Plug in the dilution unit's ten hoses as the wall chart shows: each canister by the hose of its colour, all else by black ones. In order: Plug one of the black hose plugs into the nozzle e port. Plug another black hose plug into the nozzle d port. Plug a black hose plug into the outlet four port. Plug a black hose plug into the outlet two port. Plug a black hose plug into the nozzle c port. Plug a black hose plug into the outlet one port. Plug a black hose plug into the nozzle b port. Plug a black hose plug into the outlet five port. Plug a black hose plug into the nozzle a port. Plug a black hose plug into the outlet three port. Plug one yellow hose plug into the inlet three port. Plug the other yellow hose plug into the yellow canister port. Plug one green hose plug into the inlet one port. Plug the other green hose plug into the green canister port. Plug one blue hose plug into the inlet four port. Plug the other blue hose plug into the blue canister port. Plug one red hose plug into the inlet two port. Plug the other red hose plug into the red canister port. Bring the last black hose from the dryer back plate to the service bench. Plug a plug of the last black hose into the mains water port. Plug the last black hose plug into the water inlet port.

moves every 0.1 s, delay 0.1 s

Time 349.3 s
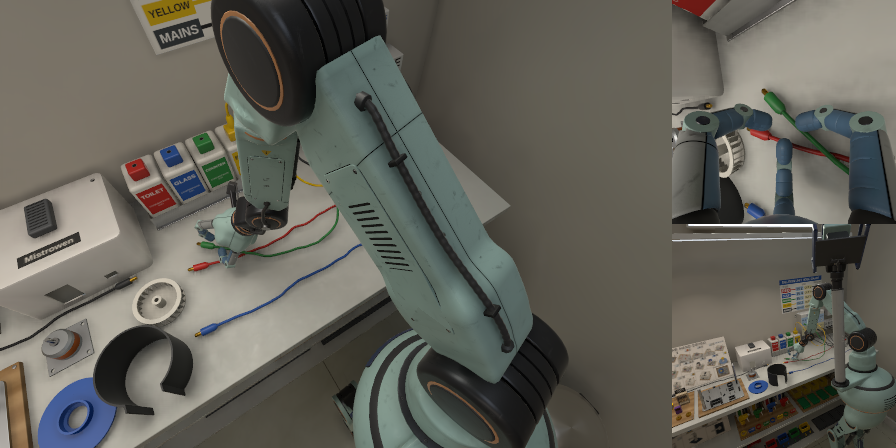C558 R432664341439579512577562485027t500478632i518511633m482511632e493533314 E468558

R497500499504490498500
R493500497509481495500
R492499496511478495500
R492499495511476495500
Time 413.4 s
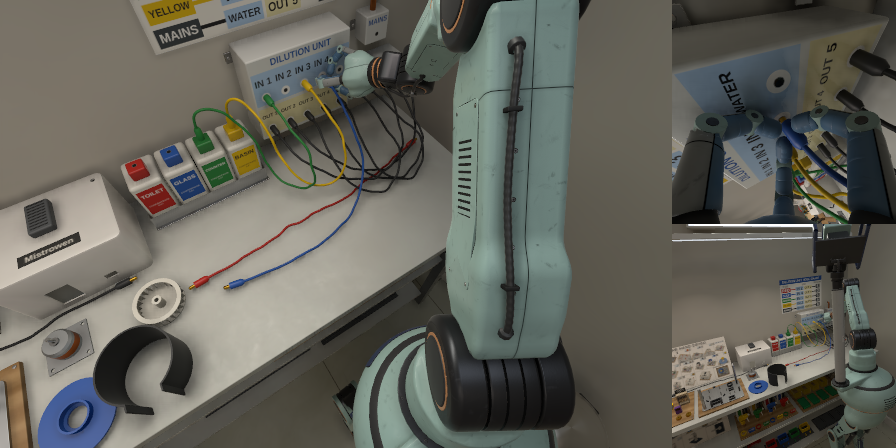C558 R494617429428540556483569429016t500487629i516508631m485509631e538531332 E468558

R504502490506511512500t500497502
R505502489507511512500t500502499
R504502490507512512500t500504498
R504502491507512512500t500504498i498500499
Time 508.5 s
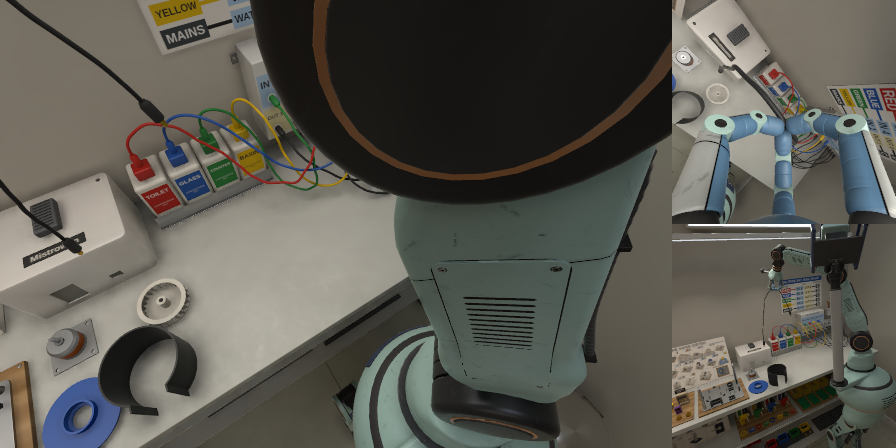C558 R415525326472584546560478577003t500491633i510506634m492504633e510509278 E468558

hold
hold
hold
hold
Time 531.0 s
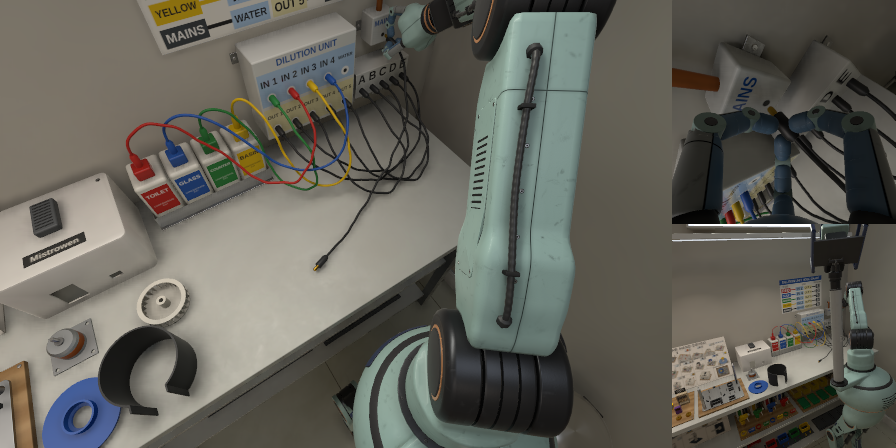C558 R534610456458565563536576446014t500485632i514506632m487506632e548537337 E468558

R497500505
R497499505503500502500
R498498504505500503500
R499498502504500502500t500503497i493498496m506498496
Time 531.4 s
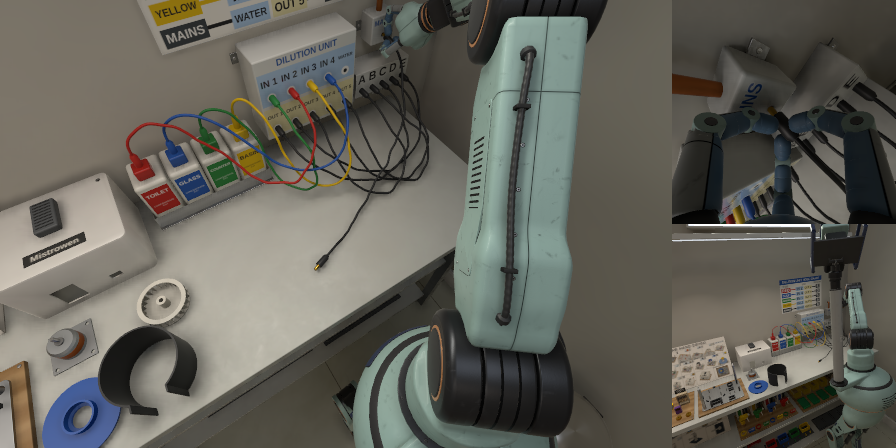C558 R532610459457564564536577447014t500485632i514506632m487506632e548539339 E468558

Ri492497496m507497496
Rt500503497i491497495m508496495
Rt500502499i491496494m509496494
R500500501t500502499i490496494m510496494
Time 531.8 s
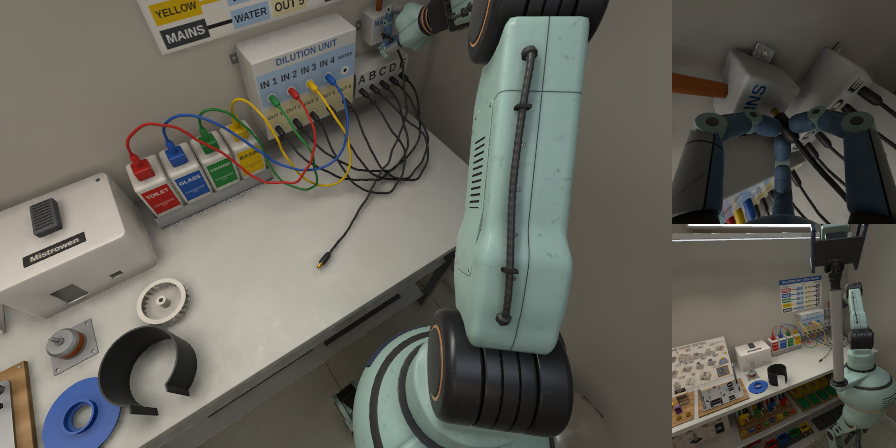C558 R532610459456561566534579450012t500488629i514506632m486506632e548538338 E468558

hold
Rt500501500m510497494
Ri490496493m511496493
R498499502502500502500t500504498i486494490m515494490
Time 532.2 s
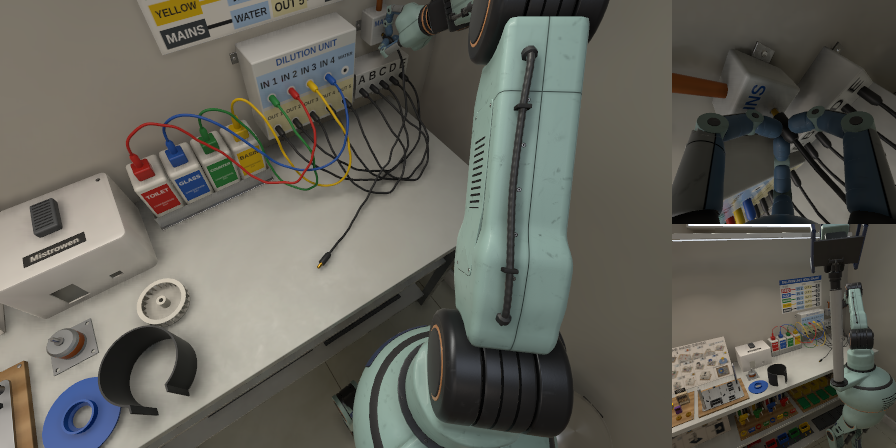C558 R532610459456561566534580450011t500489629i514506632m486505632e548538339 E468558

R497498504505500503500
R497498505505500502500
R497499505502500501500m516494489
R497500505i486493489m516495489
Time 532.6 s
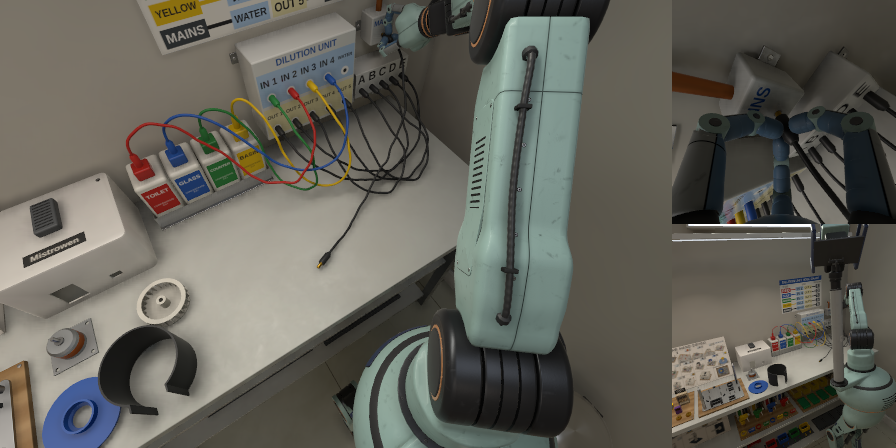C558 R532609460454556569532583454011t500490628i513507632m485505632e549539339 E468558

R497501505
hold
hold
hold
Rt500502500i487493491m514495491
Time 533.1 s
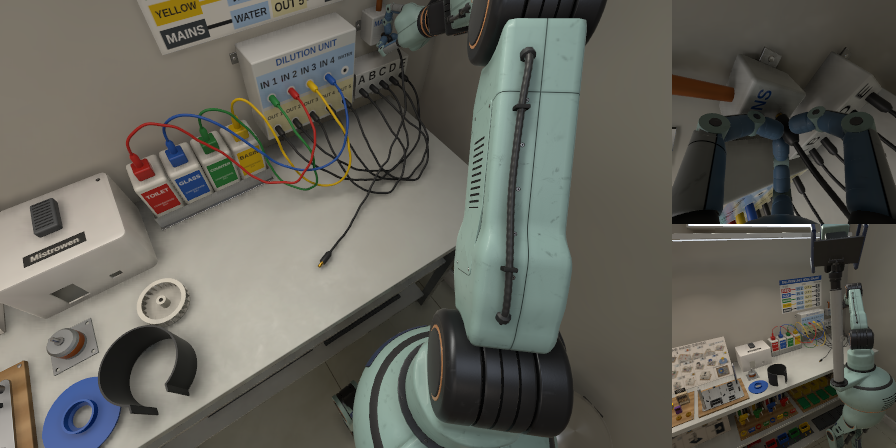C558 R531609461454556569532583454011t500491628i513507632m485505632e549539339 E468558

Rt500501500i494497497m506498497
Rt500499500i501500500m499500500
Rt500497500i502501500m498501500
Rt500496500i503502500m497502500
hold
Rt500497501i501501500
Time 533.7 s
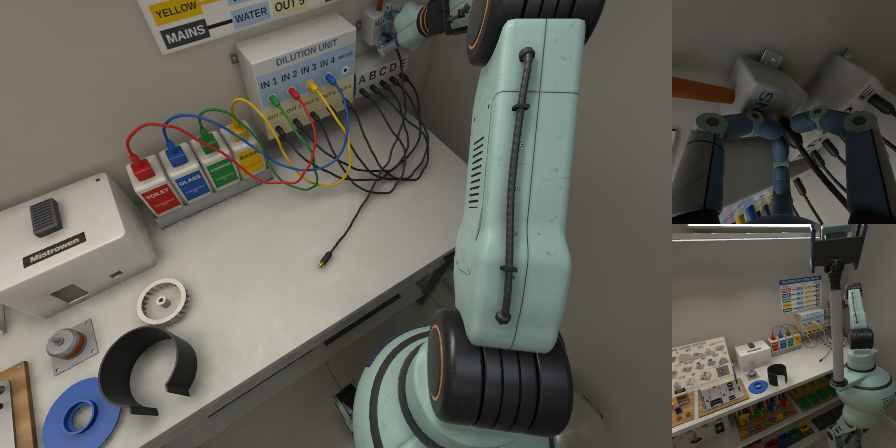C558 R531609461454556569532583454015t500489627i515508632m483506632e549540339 E468558

hold
Rt500497501
R501501497505500503500t500497502
R503502494511501507500
R504503492513501509500t500498502m500501500
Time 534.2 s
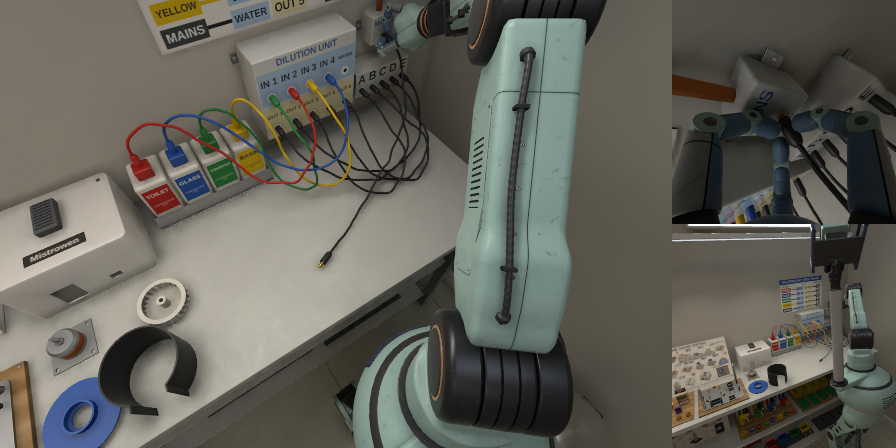C558 R531609461453553571530585457018t500486628i516508632m482507632e549539339 E468558

R505503492514501510500t500498502i500501500
R505503493514502510500
R505503493515502510500t500498501m501501500
R505502493515501509500t500498502i501501501m501502501
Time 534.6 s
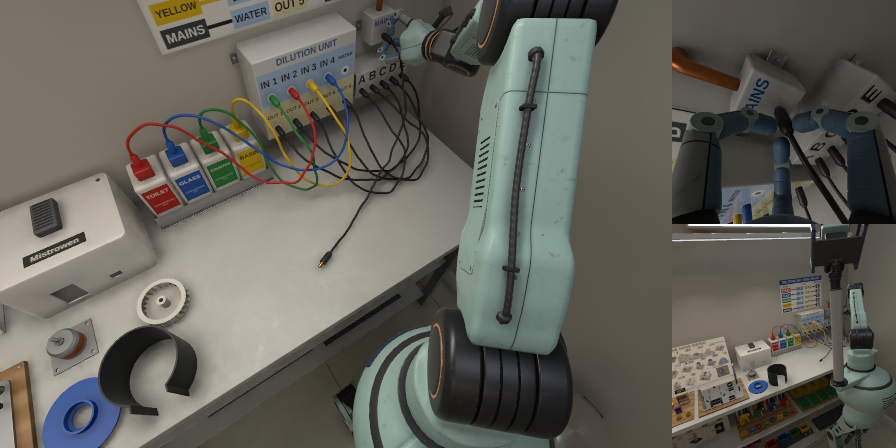C558 R533610458448530580516595475020t500484630i516509632m482507632e551539339 E468558

R505502493514501509500t500498502
R503502495510501507500t500498502
hold
hold
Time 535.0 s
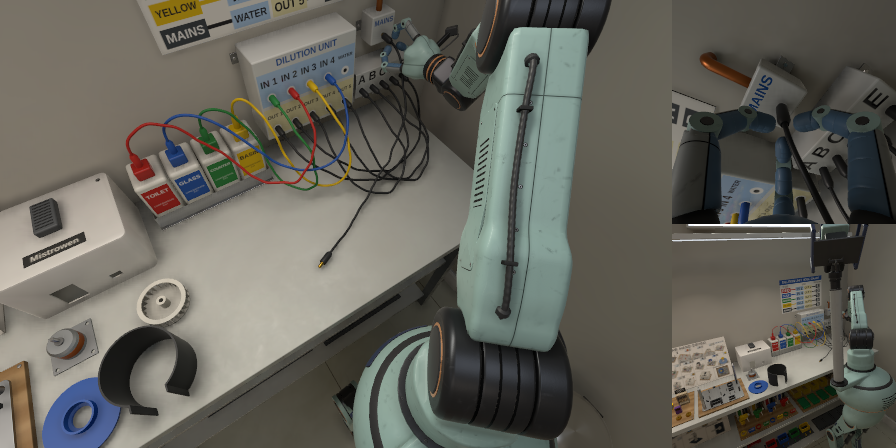C558 R535610455448508585504600493022t500482632i517510633m483509633e553544342 E468558

hold
Rt500504500i497498500m504498500
Rt500505500i496497500m505497500
Rt500505500i496497500
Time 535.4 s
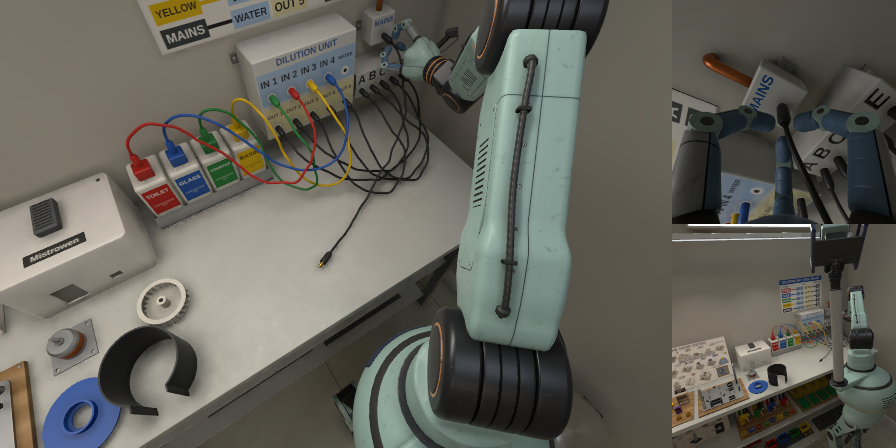C558 R535610455448507585503600494020t500483633i516509633m485509633e553544342 E468558

Rt500504500i495497500m505497499
Rt500504500i495498500m505497499
Rt500504500i495498500m505497500
Rt500504500i495498500m504498500
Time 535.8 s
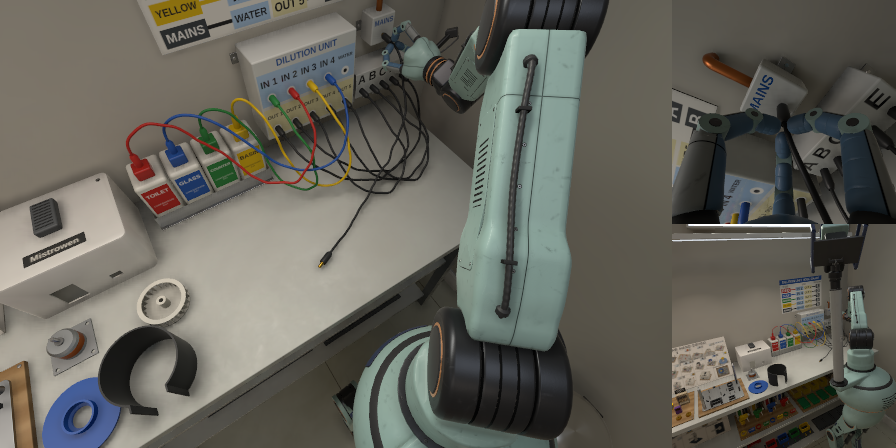C558 R535610455448507585503600494008t500488632i511506633m490506633e553544342 E468558

Rt500504500i495497499m505497499
Rt500505500i494497499m501500499
Rt500505500i498500499
Rt500505500
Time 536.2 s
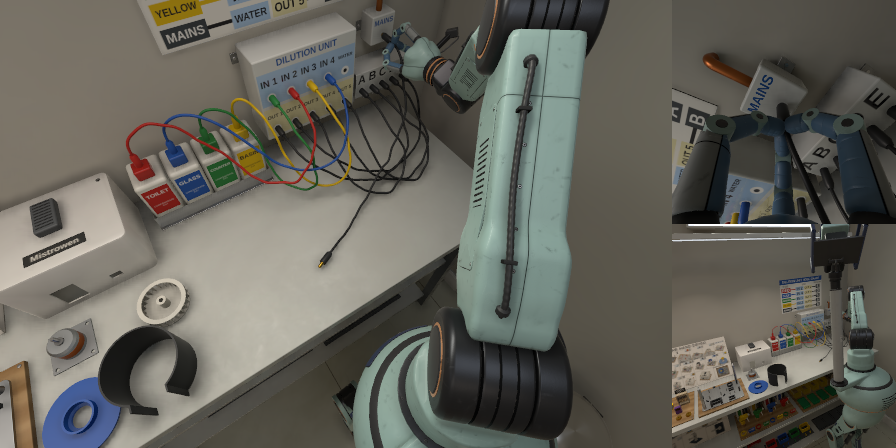C558 R535610455448507585503600494003t500493633i509504634m490504634e553544342 E468558

Rt500505500
Rt500501499i498498498
Rt500503497i493495495m506496496
Rt500506495i489493492m510494493
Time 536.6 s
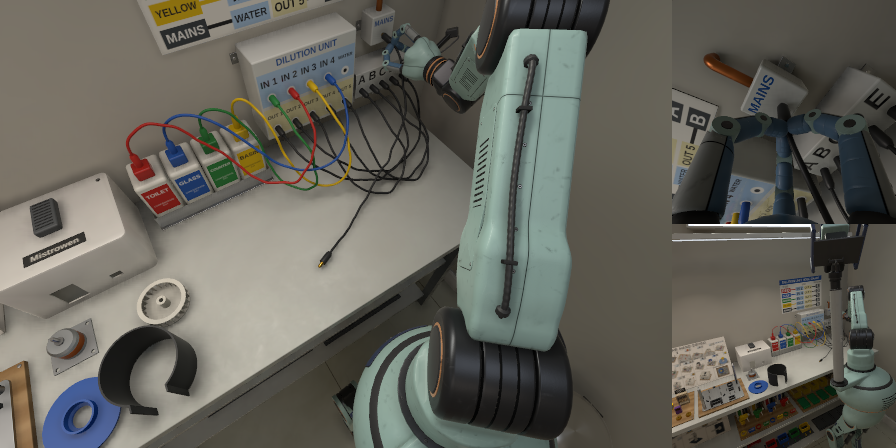C558 R535610455448507585503600494003t500496633i509506634m490506634e553544342 E468558

Rt500509493i486491489m513492490
Rt500509494i487492490
R499500502
R497500504
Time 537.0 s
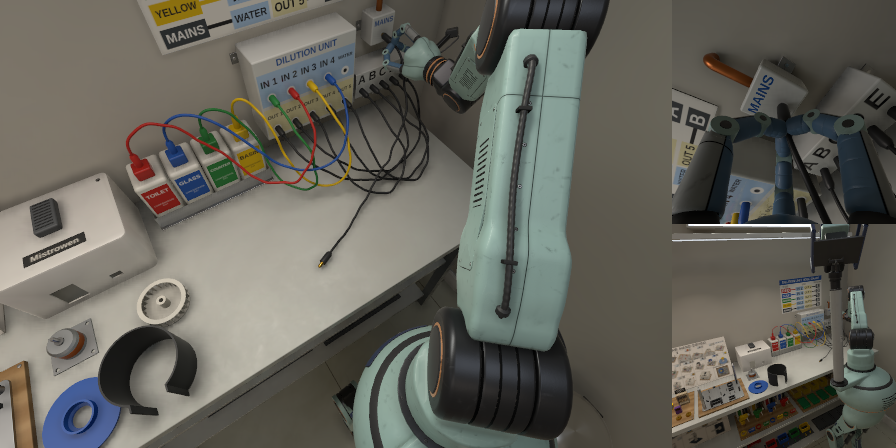C558 R535610455448507585503600494001t500496632i509506633m491505633e553544342 E468558

R496500506t500508494
R495500508
R494501509
R492501510
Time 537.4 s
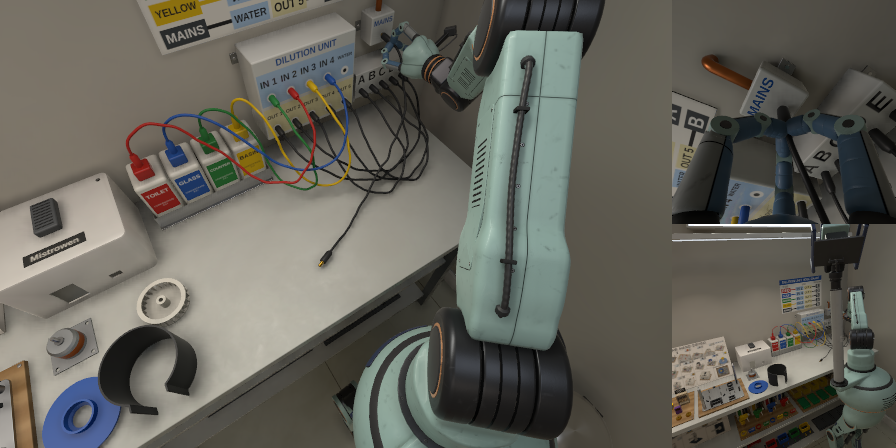C558 R534610457448507585503600494000t500496631i508506633m491505632e553545343 E468558

R491500512
R490500513
R490501514m511493493
R491501513
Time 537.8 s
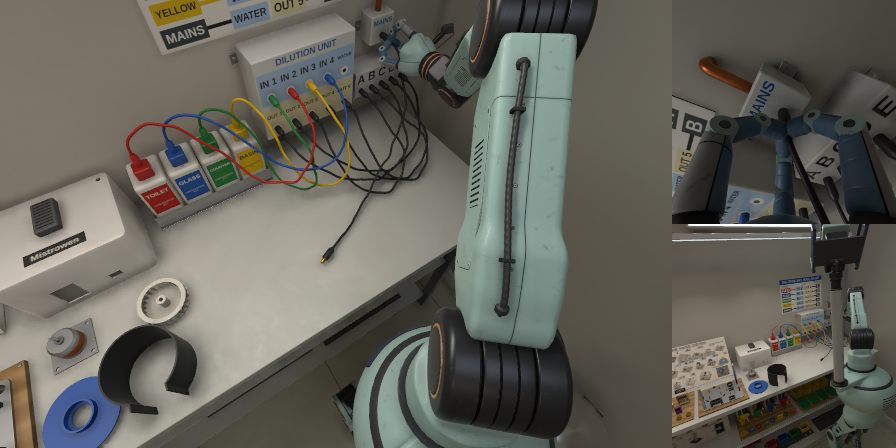C558 R533609459448507585503600494000t500496630i508506631m491505631e552546345 E468558

R490502513
hold
hold
R496501506t500506498i489492494m510493495
R501500500t500498501i496496498m504497498
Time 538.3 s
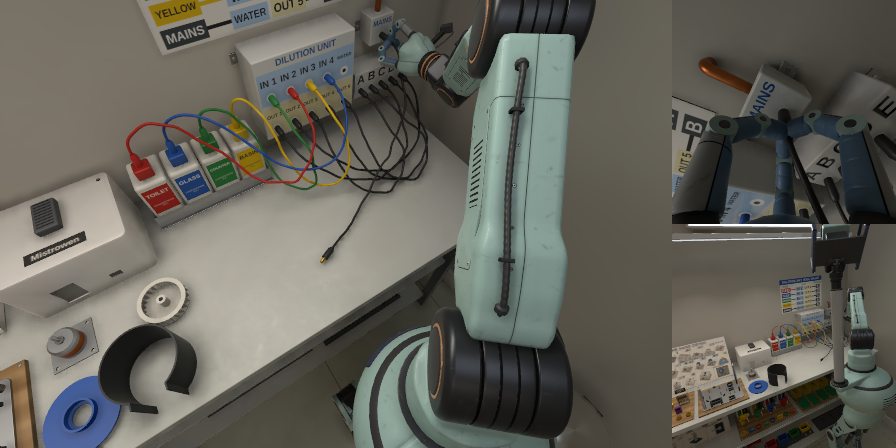C558 R532609460448507585503600494000t500496629i508506631m491506630e551546345 E468558

R502501498t500488502i505502500m495503501
R501501499t500483502i510505501m490505501
R501500498t500483502i511506501m490507502
R502500496t500491501m492505502
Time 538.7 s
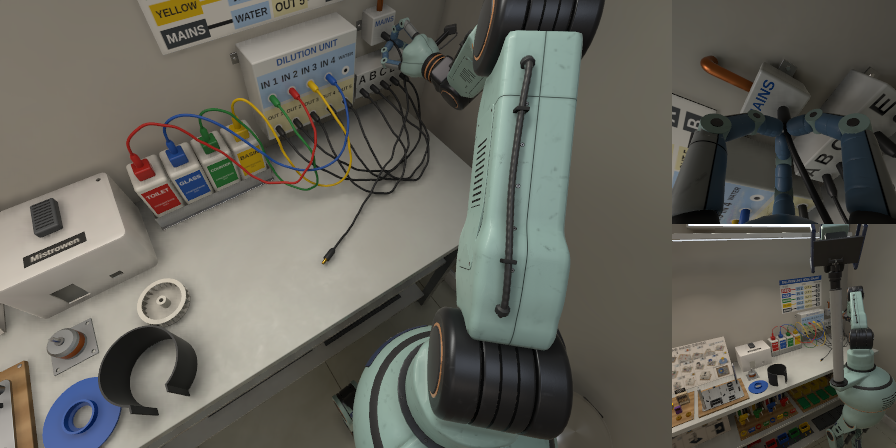C558 R534609457448507585503600494012t500486632i512507631m488507631e553545343 E468558

R503498495t500498501i503501501m497502501
R504494493t500501500
R506487487
R507481480499500501500
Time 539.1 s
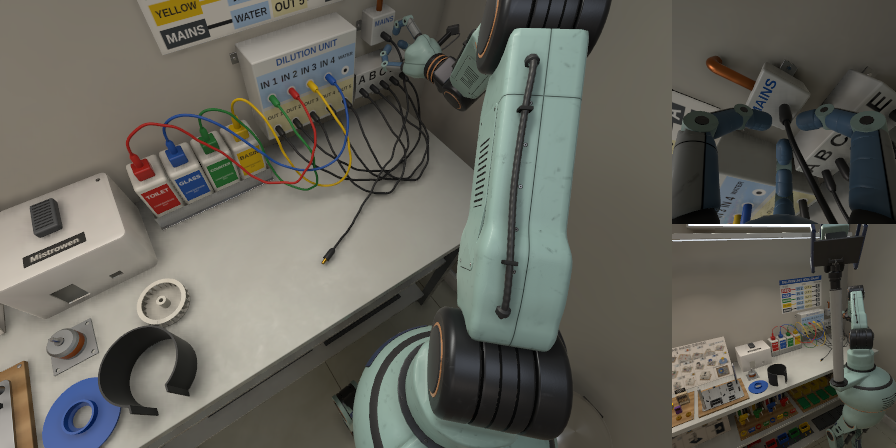C558 R535608455448507585503600494028t500478633i519511633m481511633e553543341 E468558

R504484473494503504500
R500491469488507509500
R495499470483510513500
R492505473480512515500
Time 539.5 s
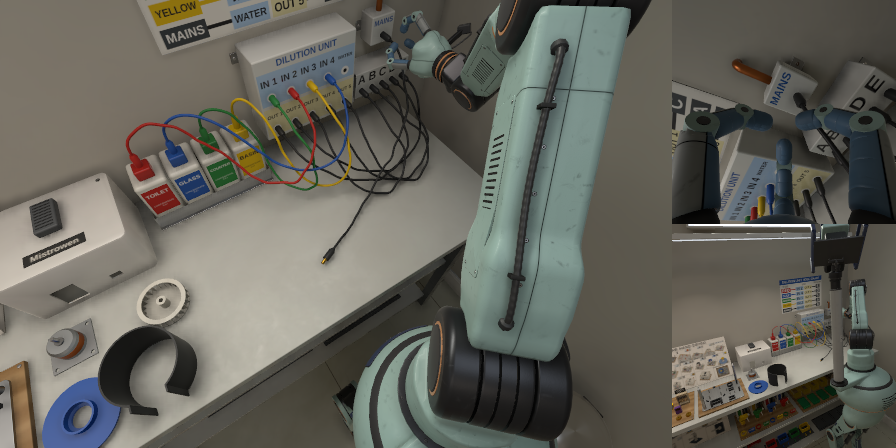C558 R537602442453512588493598482028t500479632i519511633m481511633e551529330 E468558

R491509475480513516500
R491511476480513517500
R491512477481513517500
R490512477481514516500
